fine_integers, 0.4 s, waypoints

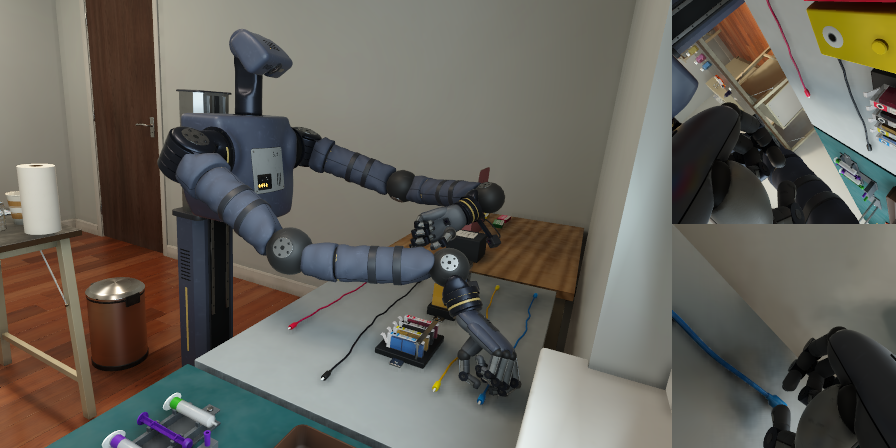R 760 -214 13, -2 -37 -93, 99 -12 3, 5, tips 18 32 106, 18 62 108, 6 43 74, -10 40 66, -21 39 60. L 572 -23 183, 3 -97 -22, 90 -7 42, 5, tips 18 -32 106, 18 -62 108, 6 -44 74, -10 -41 66, -21 -39 60. Base. Camera 858 -922 469, -48 84 -25, 86 51 6
76000,-21423,1251,21317,18818,-3850,549,1764,3207,10635,1788,6179,10763,633,4332,7424,-996,4008,6616,-2145,3921,5953,57197,-2285,18260,15597,10196,-7703,547,1762,-3211,10634,1792,-6153,10756,640,-4362,7397,-969,-4054,6611,-2147,-3926,5966,0,0,0

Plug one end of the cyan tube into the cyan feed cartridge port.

75996,-21348,-449,21299,18819,-3824,573,1765,3189,10644,1761,6194,10768,626,4337,7472,-1011,4060,6588,-2087,3912,5887,57181,-2248,18272,15598,10194,-7704,572,1765,-3191,10644,1766,-6168,10760,632,-4365,7387,-971,-4056,6614,-2102,-3857,5949,0,0,0
